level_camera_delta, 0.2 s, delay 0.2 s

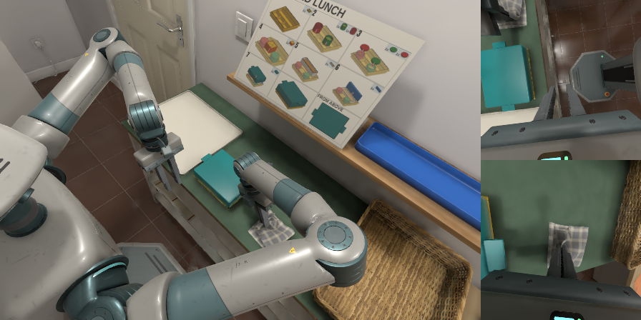R 178 797 326, 35 89 -30, 58 -46 -67, 2. L -145 694 403, 18 97 -17, -69 0 -73, 28. Base. Camera 825, 9 80 60, 99 -11 0

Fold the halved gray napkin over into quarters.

R500500500500500500522 L500500500 B500500500
